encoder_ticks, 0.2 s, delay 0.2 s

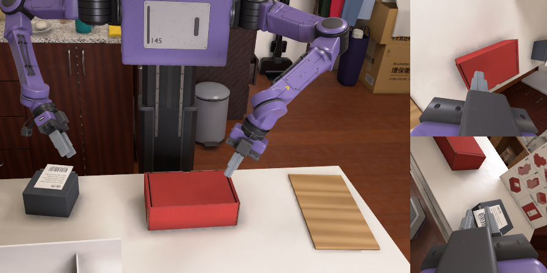R joints 99 122 35 130 -51 -15 -124, 343 -321 116, 67 49 -55, 73 -32 60, 28. L joints 93 43 70 94 -55 -64 35, 530 120 171, 2 -38 -92, -42 -84 34, 0. Torso joints 829. Base. Camera 1526 -122 873, -85 14 -51, 13 99 7
3174,3440,2445,3525,1465,1876,635,28,3107,2542,2844,3118,1423,1316,2449,0,829,0,0,2048

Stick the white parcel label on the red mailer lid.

3281,3677,2389,3502,1469,1707,353,28,3106,2541,2844,3117,1422,1317,2449,0,830,0,0,2048
